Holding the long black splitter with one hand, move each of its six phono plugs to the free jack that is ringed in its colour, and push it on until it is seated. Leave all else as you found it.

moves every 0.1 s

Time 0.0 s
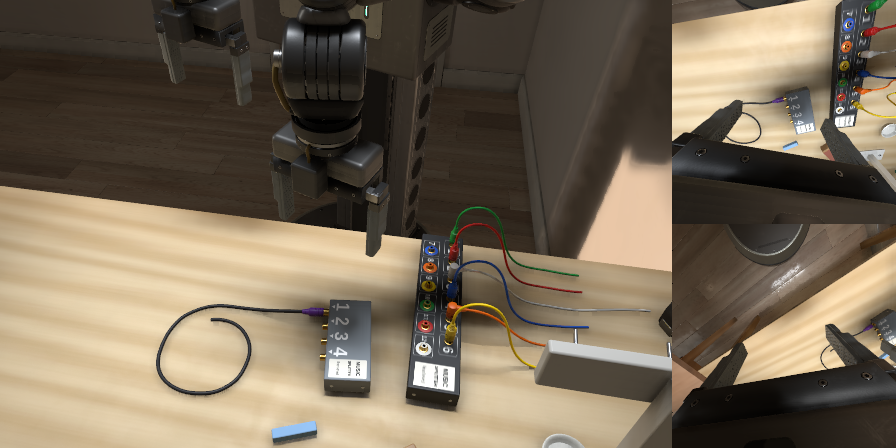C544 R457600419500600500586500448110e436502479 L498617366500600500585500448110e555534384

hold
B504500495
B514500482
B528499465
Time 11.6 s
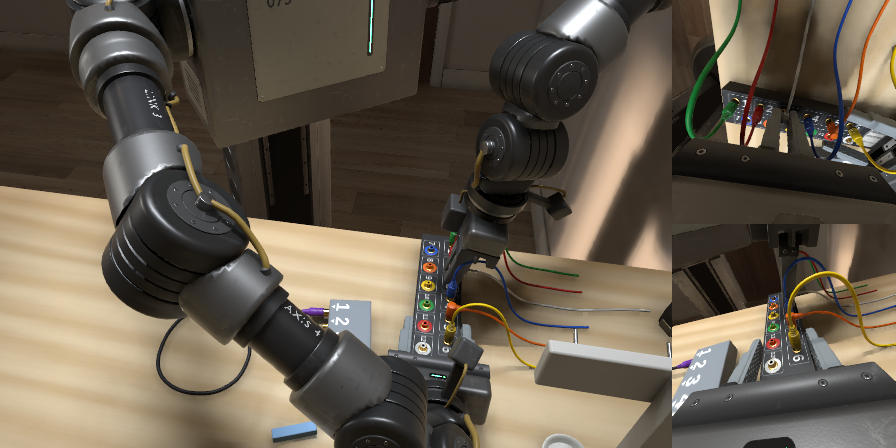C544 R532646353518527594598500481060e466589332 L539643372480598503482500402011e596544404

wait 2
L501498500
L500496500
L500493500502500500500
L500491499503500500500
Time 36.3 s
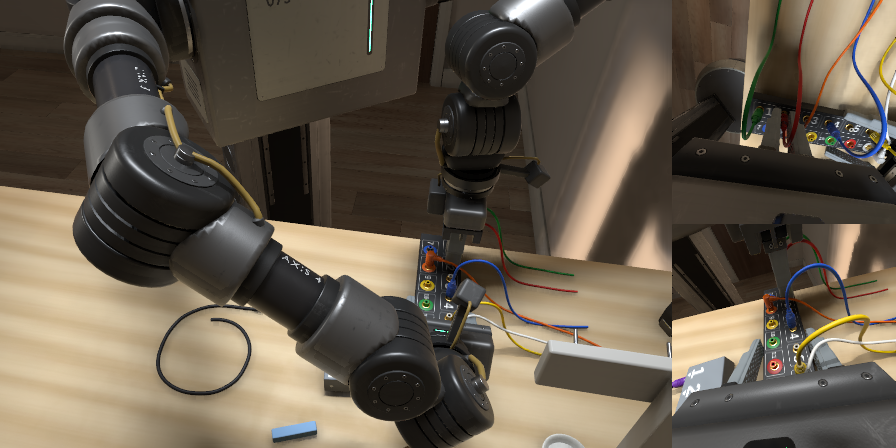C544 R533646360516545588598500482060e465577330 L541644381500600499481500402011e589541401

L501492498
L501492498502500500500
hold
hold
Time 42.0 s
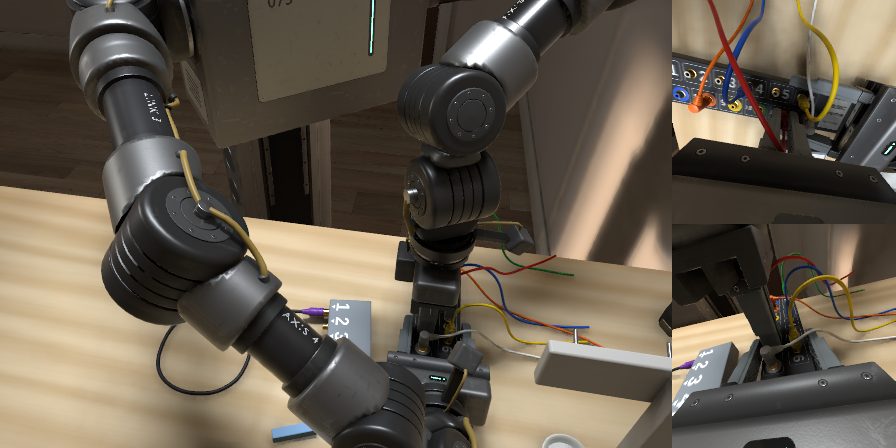C544 R532645353518524595598500482060e466590332 L528644353500600500481500402011e568545391

hold
hold
L500499500500500500510
L500499500500500500506
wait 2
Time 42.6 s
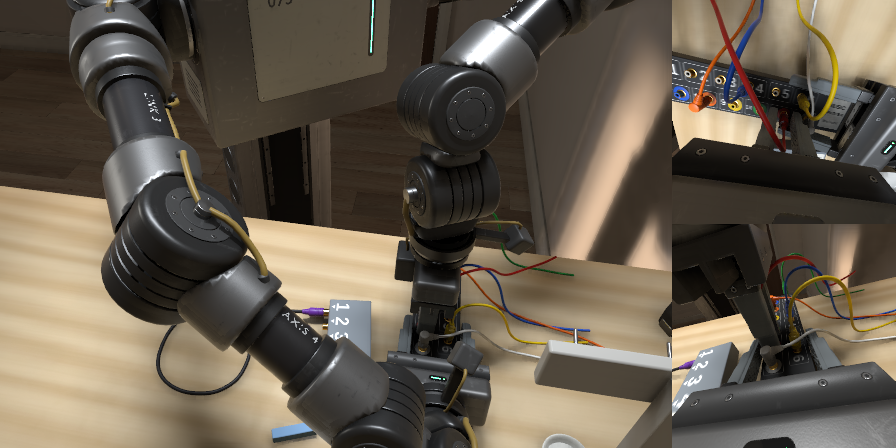C544 R532645353518524595598500482060e466590332 L528644353500600500481500402017e568544391

R500502501500500500511 L500498500
R500501501 L499486500
R500500501499500500500 L498471500
R500498501492500501500 L498456500e496468513
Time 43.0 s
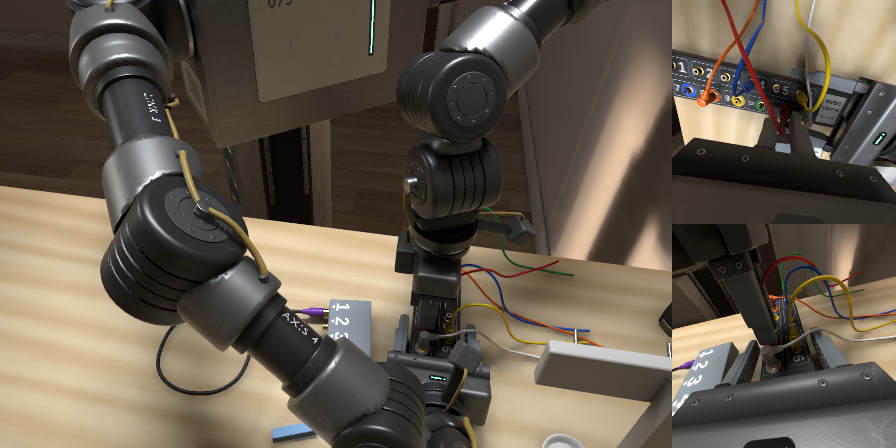C544 R532645353518524595598500482071e465589332 L528639353500600500481500402017e568541393

R500496502486500503500 L499448503
R502496509484500503500 L506450510
R503500517487500503500 L515460519
R504503520 L525486526
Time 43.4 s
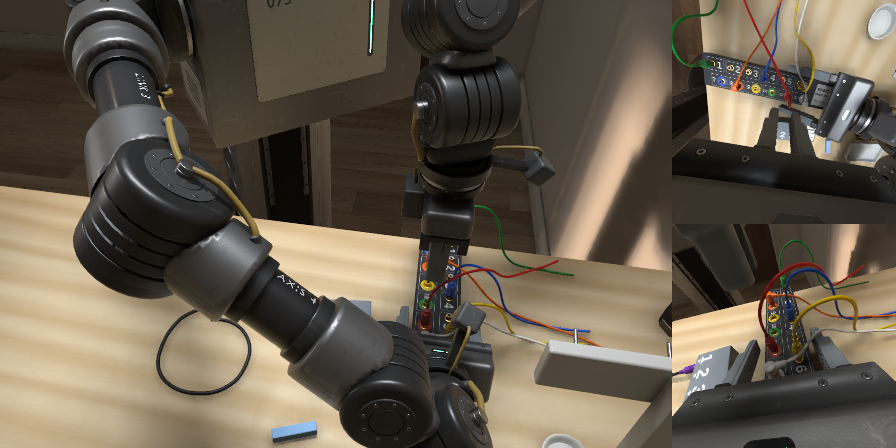C544 R532644356517541589598500482071e464578330 L530620356500600500481500402017e570528400

R504505517497500501460 L528512528
R503504510500500500460 L520537519
R502502504500500500460 L509550508e510528488
R500505501501500499460 L501550501
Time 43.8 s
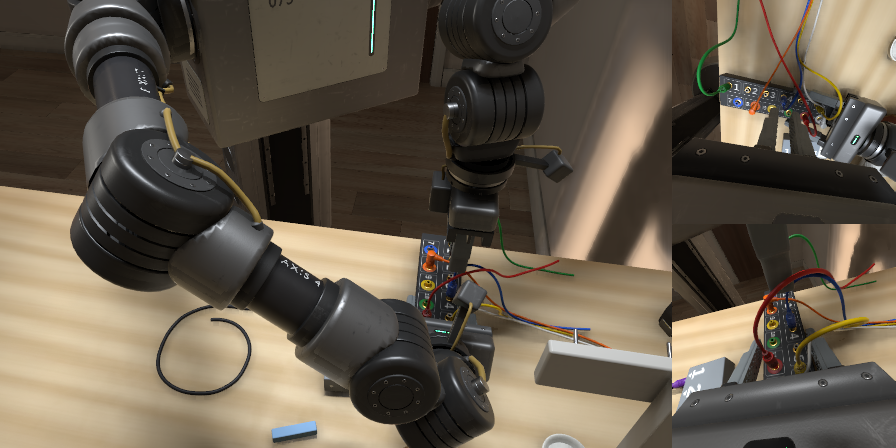C544 R534645360517544588598500481060e464577330 L538631364500600500481500402017e580533401

R500508500502500499490 L499543500
R500510500502500499490 L500529500
R500512500502500500490 L501519499
L501509497
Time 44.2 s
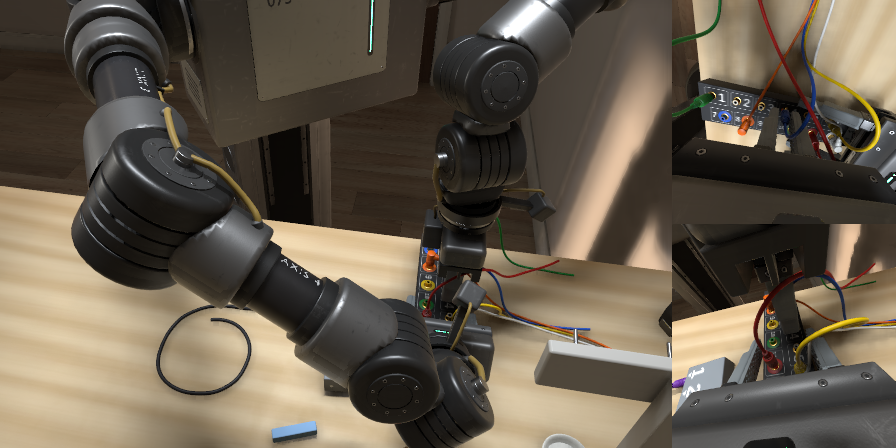C544 R534645360517544588598500481060e464577330 L537643364500600500481500402017e580541396

hold
L501501498
L501501498500500500483
hold
hold
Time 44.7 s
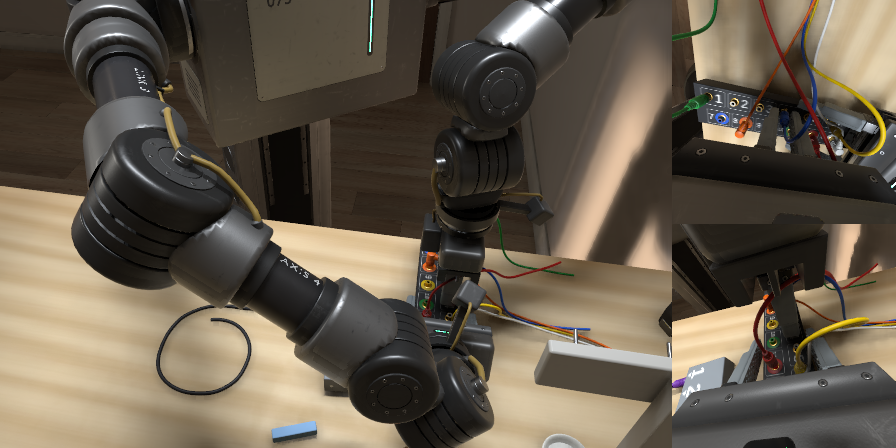C544 R534645360517544588598500481060e464577330 L537644364500600500481500402013e580542396

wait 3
R500512500503500500500
hold
L502501497
L502501496
hold
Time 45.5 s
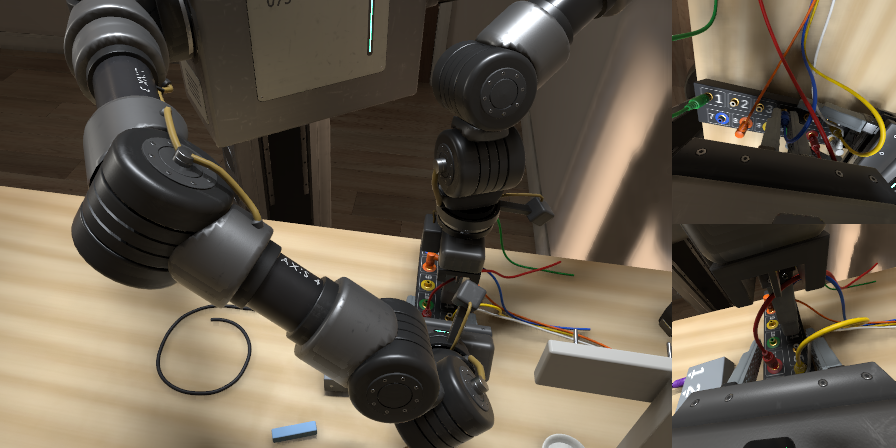C544 R534645360517544588598500481060e465577330 L537644364500600500481500402011e580542396

hold
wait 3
L502499497
L501497497
L501495497
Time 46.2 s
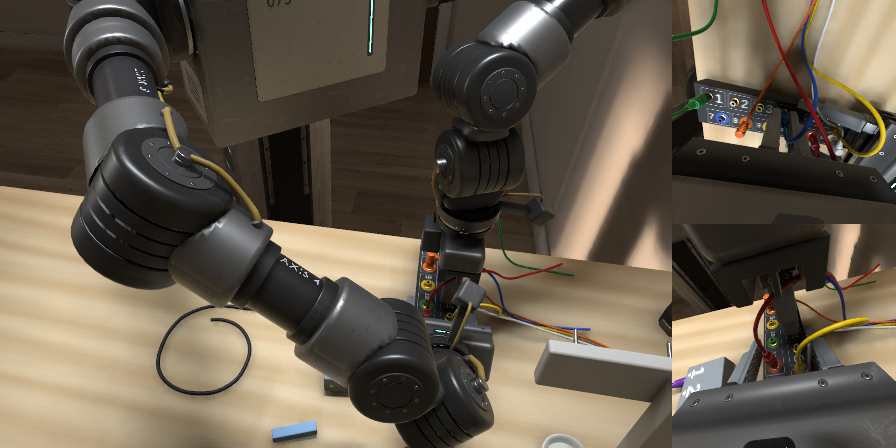C544 R534645360517544588598500481060e464577330 L537644364500600500481500402011e580542396

L501493497
L501491497
L501491497
hold
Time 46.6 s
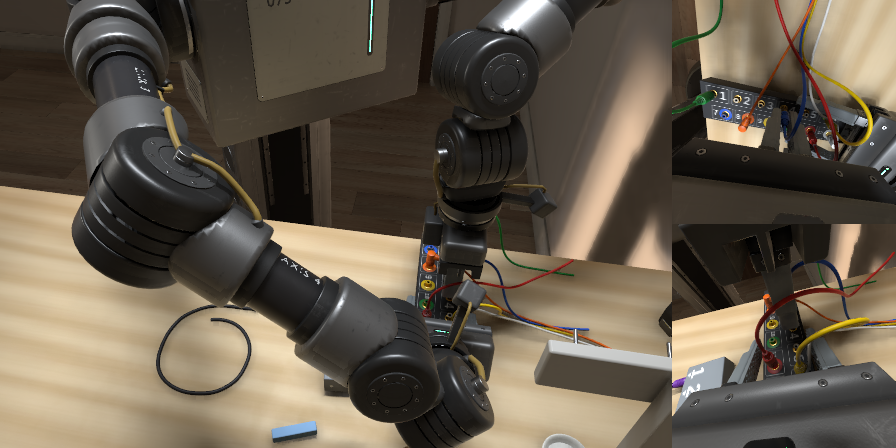C544 R534645360517544588598500482060e465577330 L537641364500600500481500402011e580540397

hold
hold
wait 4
R500510500503500500500 L501490498
R500509500 L501478501
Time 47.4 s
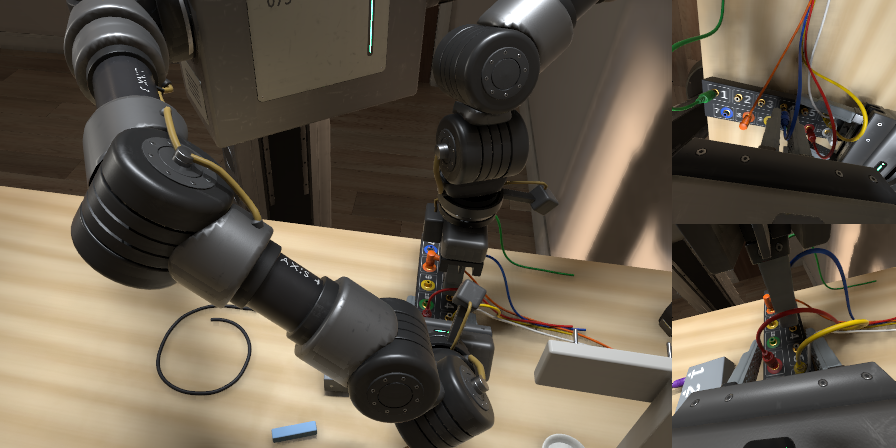C544 R534645360517544588598500482060e464577330 L537638364500600500481500402011e580539397

R500508500502500500500 L499472512
R500507500 L497476526e506477515
L495485538e508481514
R500506500 L494496543e508488510
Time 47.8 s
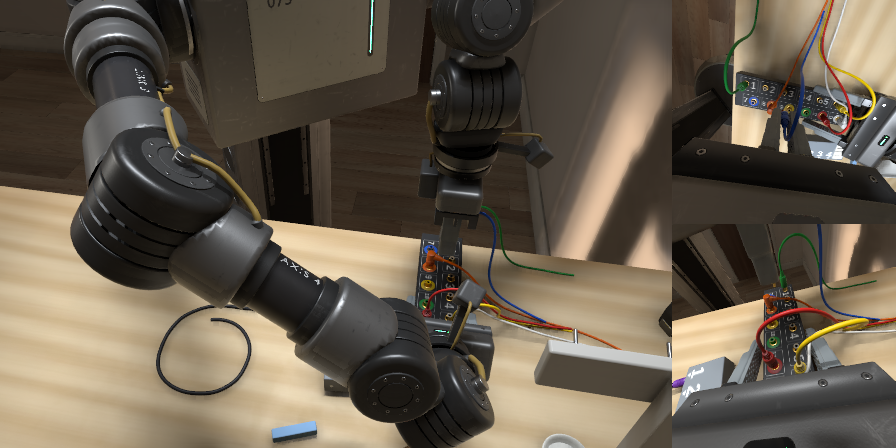C544 R534645360517544588598500482060e464577330 L536630375500600499481499402011e582531403

L495509541
L496519532
L497523519
L499522507
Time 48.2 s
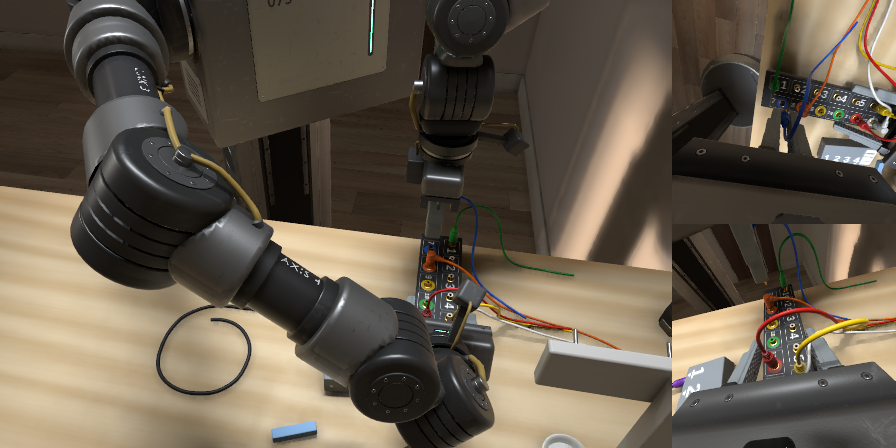C544 R534645360517545588598500482060e464577330 L534636386500600500481500402011e584533402

L500517501
L501511499
hold
hold
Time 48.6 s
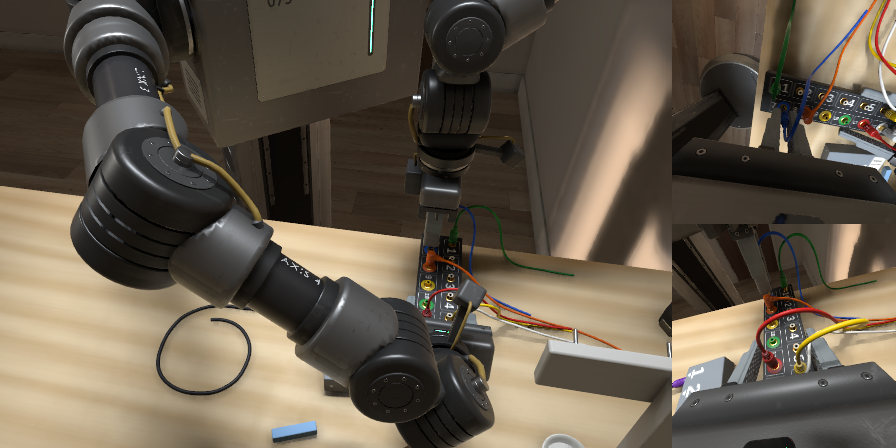C544 R534645360517545588598500482060e464577330 L534640386500600500481500402011e584537400

L500501499
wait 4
L500500499
hold
hold
hold
L501501500
L502503500
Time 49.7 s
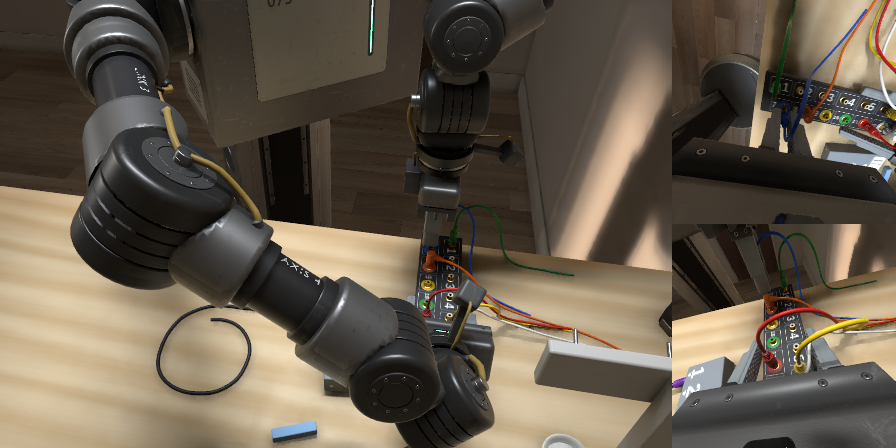C544 R534645360517545588598500482060e464577330 L534640386500600500481500402011e583536400

L501506500
L501510500
L501513499
L501515499
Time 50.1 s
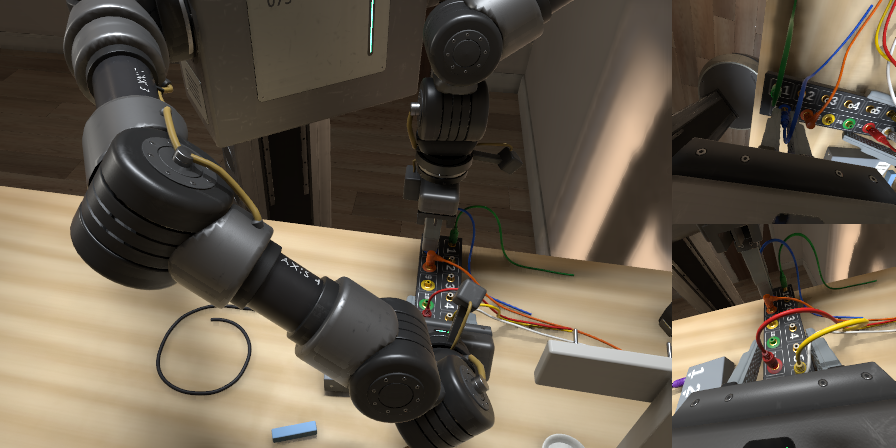C544 R534646360517545588598500482060e464577330 L534643386500600500481500402011e584539399

L501513499
L501512499
L501504499
L501500499
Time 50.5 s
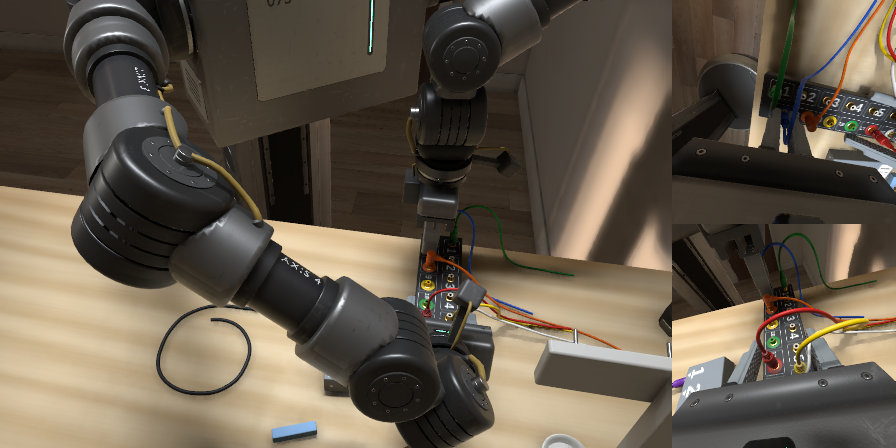C544 R534646360517545588598500482060e465577330 L534644386500600500481500402011e584540398

L501499499
hold
hold
L500499499500500500510
L500499499500500500506
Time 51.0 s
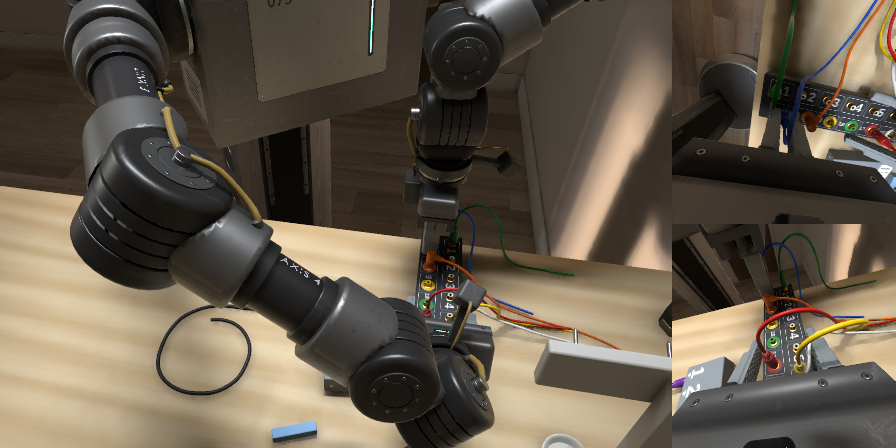C544 R534646360517545588598500481060e464577330 L534644386500600500481500402015e584540398

hold
hold
L501494499
L500482500e499482509
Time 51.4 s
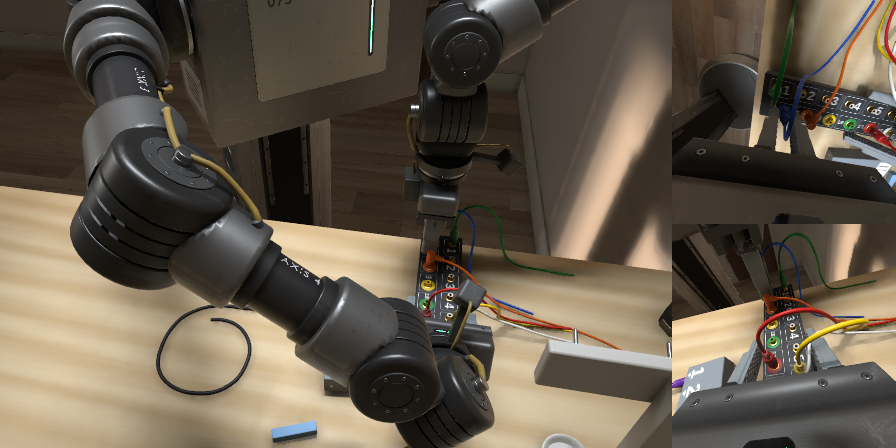C544 R534646360517545588598500481060e464577330 L534642386500600500481500402017e584540399

R500507500 L499467500
R500509500 L498456500
R500510500 L502452500
R500512500503500499500 L511455502
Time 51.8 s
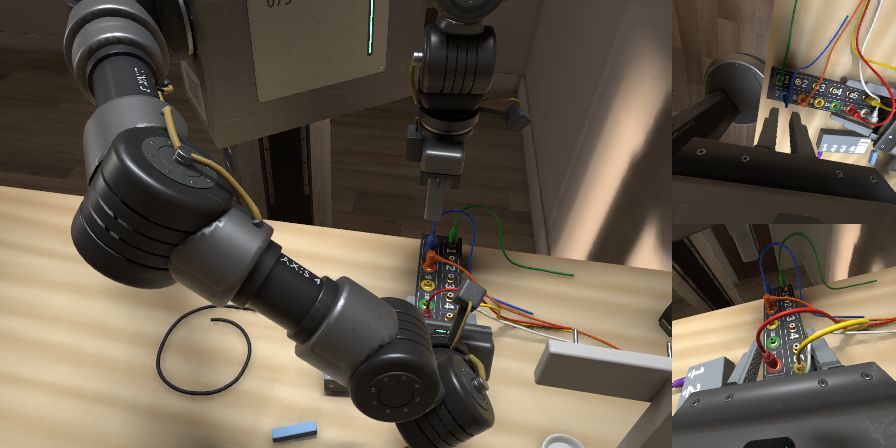C544 R534646360517545588598500482060e465577330 L534625387500600499481499402017e584527406

R501514500 L521473505
R501516500504500499500 L529501506e521499514
R501517500 L526528503e518516499
L516546498e508530484
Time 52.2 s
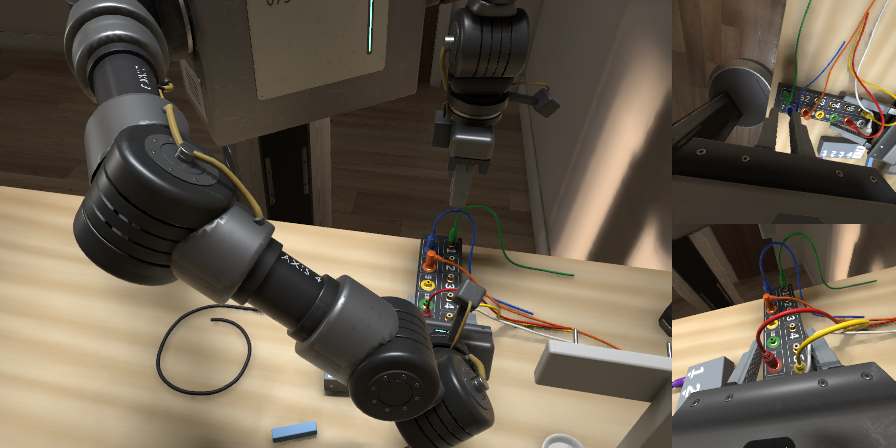C544 R534646360517545588598500482060e465577330 L542627390500600499481499402017e592525412

R501518500 L506550496
L502545495
L501534496
L501523496
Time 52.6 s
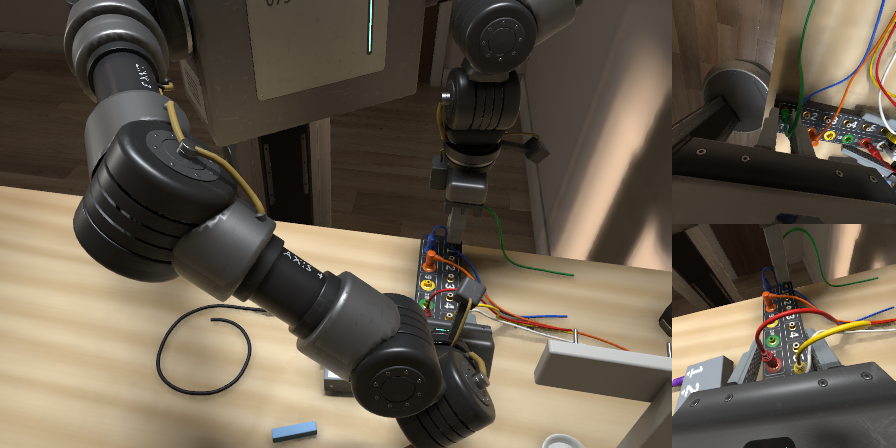C544 R534646360516547587598500482060e465576331 L543642389500600500481500402017e592538404

L502513496
hold
L502503497
hold
L502503497501500500483
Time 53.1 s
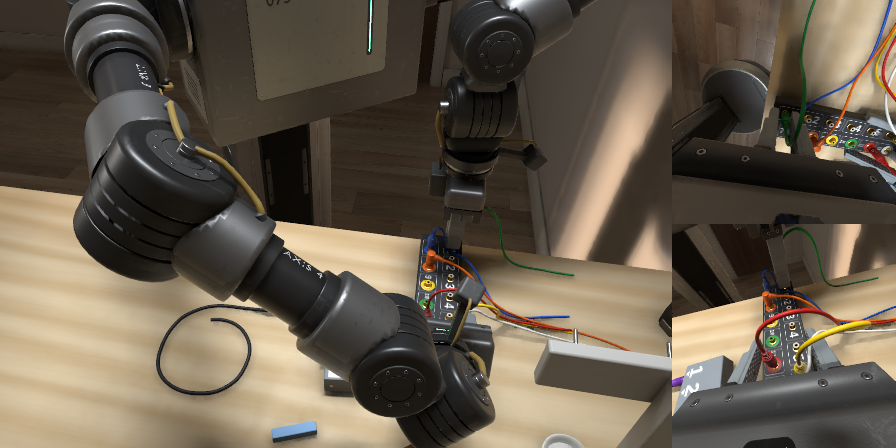C544 R534646360516547587598500482060e465576331 L543644389500600499481499402017e592540403

hold
hold
hold
L502502498
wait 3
L502499498
L501497499
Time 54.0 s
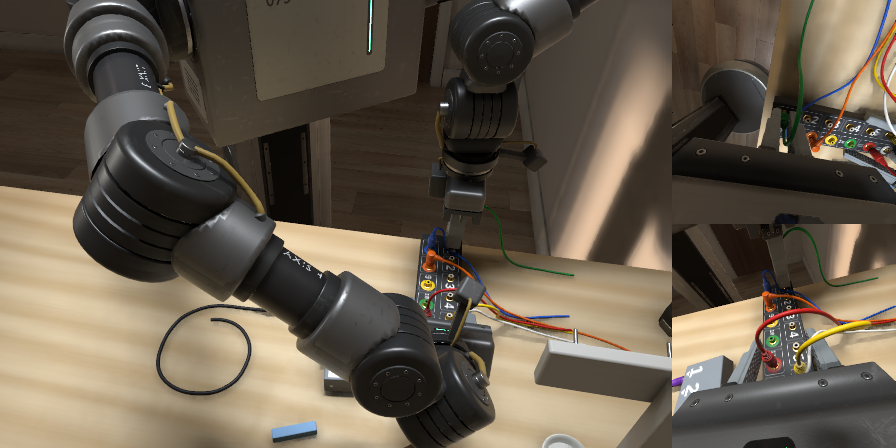C544 R534646360516547587598500482060e465576331 L543644389500600499481499402011e592540403

L501494499
L501493498
L501492498
L501493498
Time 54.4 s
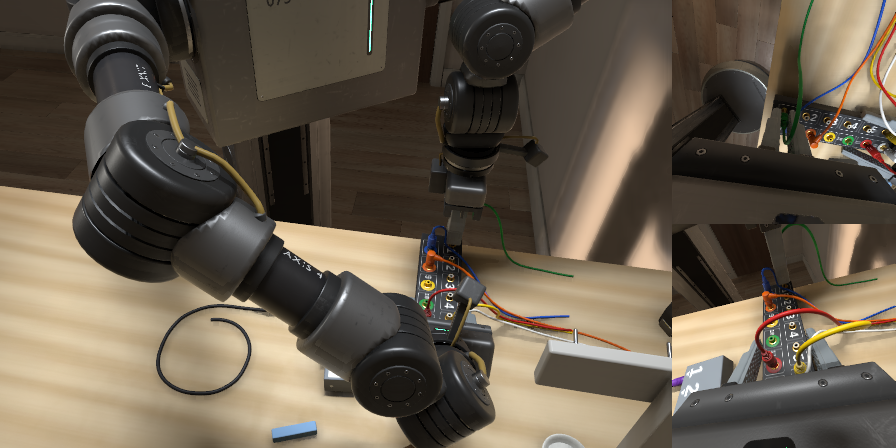C544 R534646360516547587598500482060e465576331 L543641389501600499481500402011e592538404

L501497498
hold
hold
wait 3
L502502495501500500500
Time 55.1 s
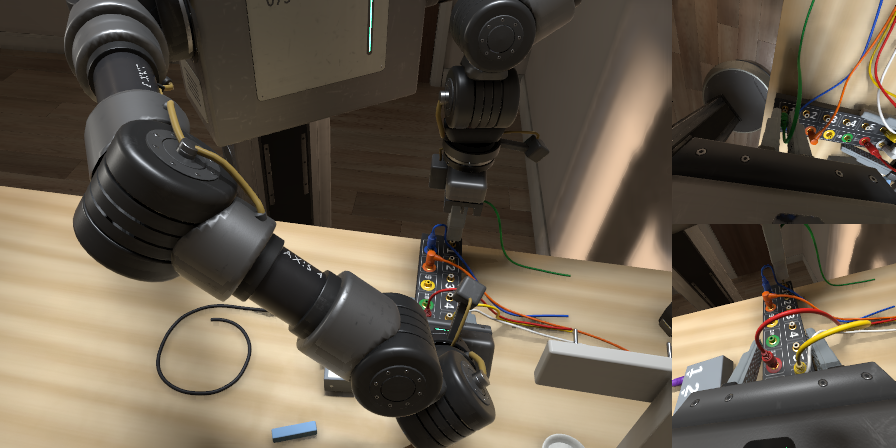C544 R534646360516547587598500482060e465576331 L543640389500600500481500402011e592538404

L503502494
hold
hold
hold
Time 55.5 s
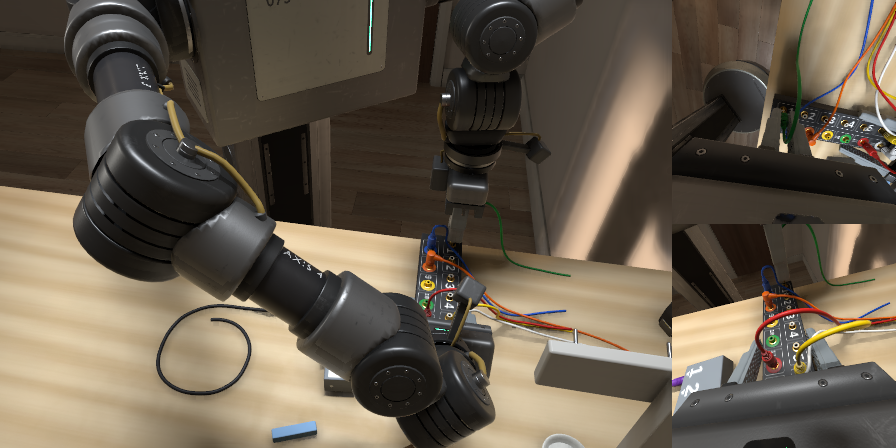C544 R534646360516547587598500482060e465576331 L543640389501600500481500402011e592538404

R500511500506501499511 L501488497500500501500
R500507500503501500500 L501473497e501475515
R500503500502501500500 L501456496
R499498500503500499500 L499451494
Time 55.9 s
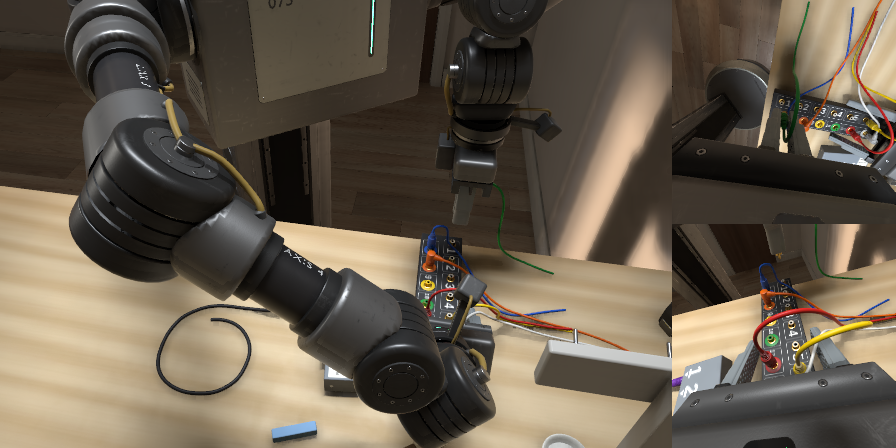C544 R534647360516549585598500481071e465574330 L543629388500600500481500402011e592530409

R498494496505500499500 L491457481
R497492490507500498500 L483471466
R496494482510500498500 L477487454
R496497477512500497500 L475498449e462504477
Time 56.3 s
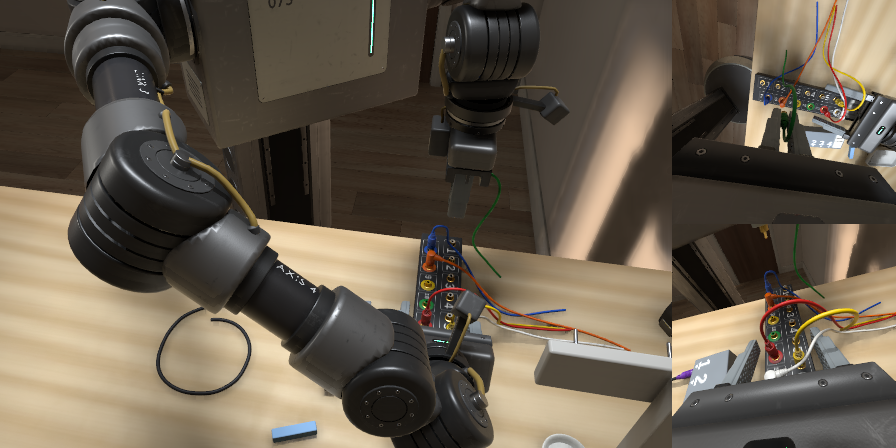C544 R532644356517541590598500481071e464577330 L537618374500600501481501402011e585523410

R497501484515500497500 L477511451
R499504495516500497460 L480522459
R500504501512500498460 L487537474
R500502501505500499460 L495546488
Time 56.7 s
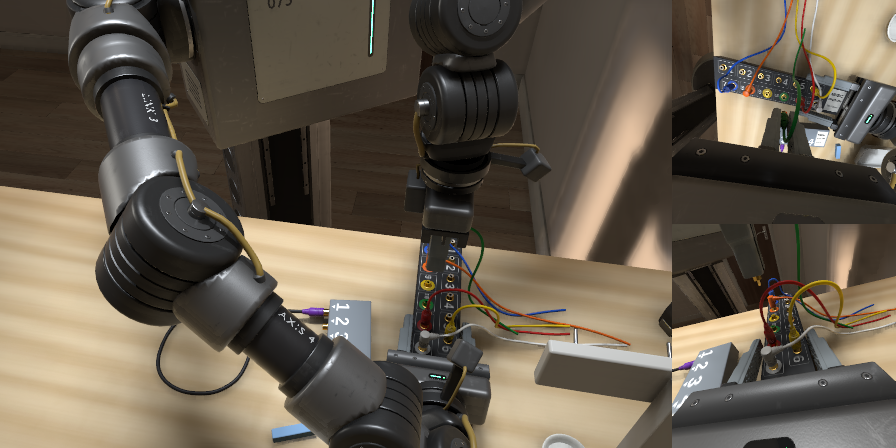C544 R532645353518524595598500481060e465589331 L530627360500600501481501402011e573530400

R500501500501500500460 L500544498
R500501501500500500490 L500533501
R500502500500500500490 L500520501
R500503500500500500490 L500512500
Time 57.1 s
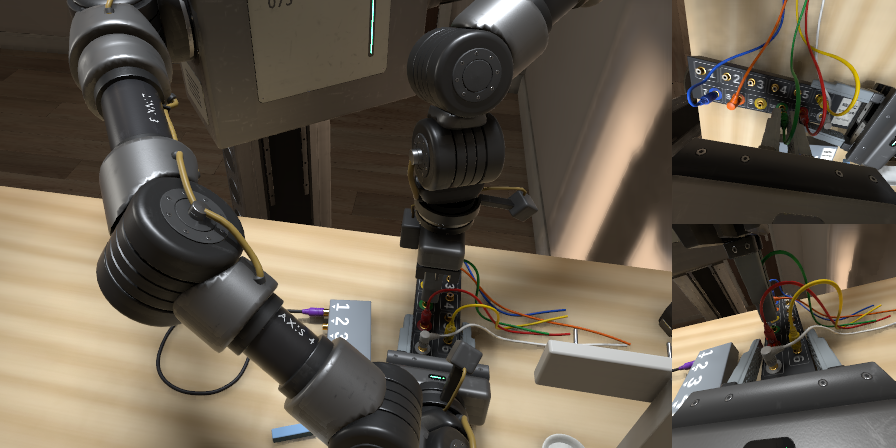C544 R532645353518524595598500481060e465590331 L530639360500600500481500402011e573539395

hold
hold
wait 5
L500500502e498496501
L499500503
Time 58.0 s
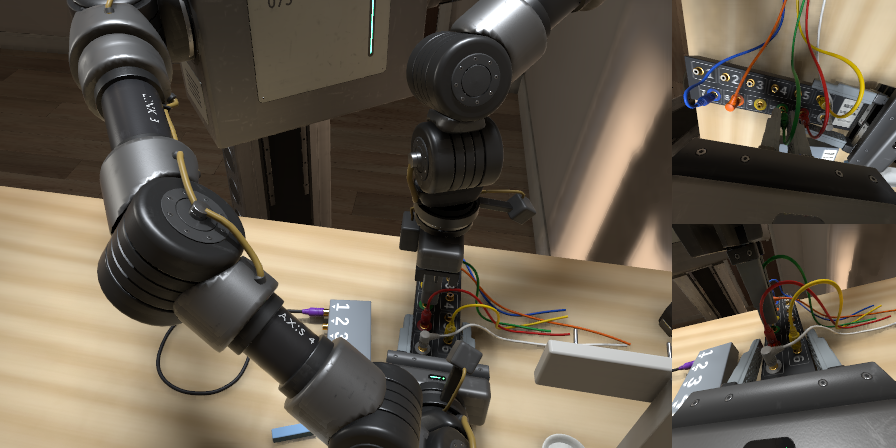C544 R532645353518524595598500481060e465590331 L530640361500600500481500402011e573540395

hold
L500500501
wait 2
L500501499
L500506499
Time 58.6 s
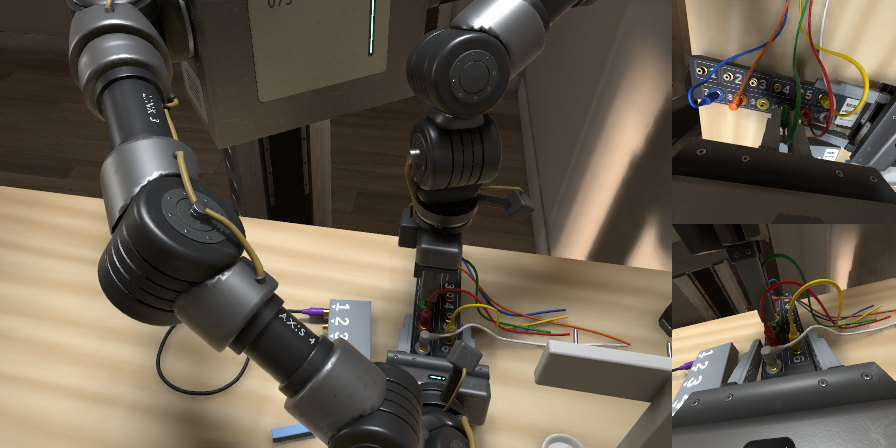C544 R532645353518524595598499481060e465590331 L530639361500600500481500402011e573539395

L500511499
L501515500
L501516500
L501513500
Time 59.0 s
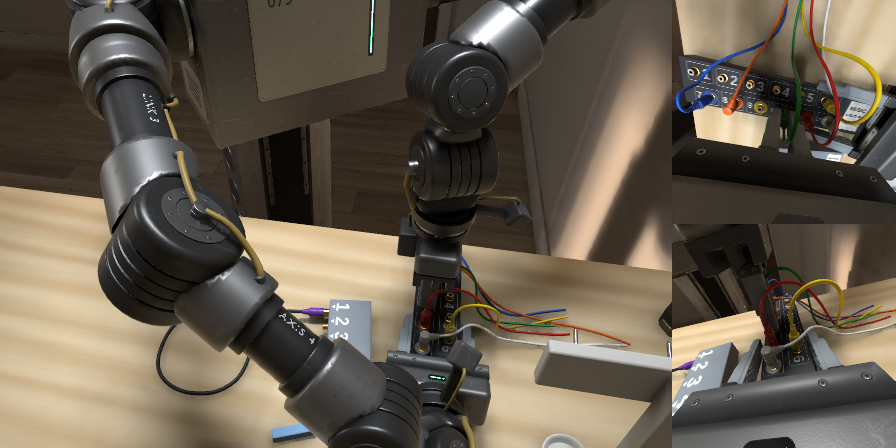C544 R532645353518524595598499481060e465590331 L530643361500600500481500402011e573542394

L501512499
L501504500
L501500500
L500499500
